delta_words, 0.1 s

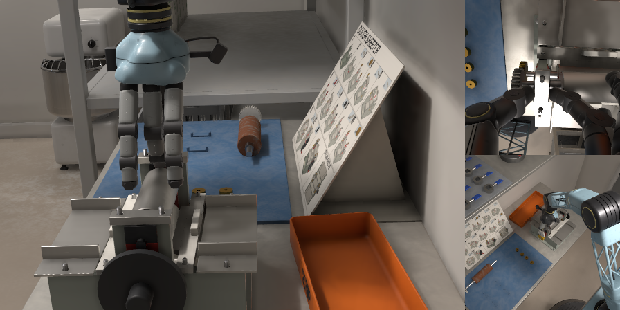R -116 325 913, 1 100 1, -3 1 -100, 18, tips 0 -23 176, 30 95 176, 0 18 179, -30 96 176. Camera 503, -1 35 94, 100 4 0

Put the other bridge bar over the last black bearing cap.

R right 0 open 6t500495500i500506498m500505500r500505497
